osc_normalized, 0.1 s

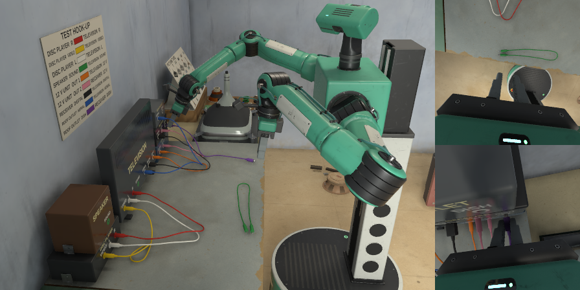R 764 -190 115, 47 0 -88, 0 -100 -1, 12. L 353 369 274, 14 0 -99, 0 -100 0, 22. Base. Camera 357 1402 809, 11 -89 -44, -99 -11 -2

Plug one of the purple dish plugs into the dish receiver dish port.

[0.000, 0.000, 0.000, 0.000, 0.000, 0.000, 1.00, 0.000, 0.000, 0.000, 0.000, 0.000, 0.000, 0.61, 0.000, 0.000, 0.000]
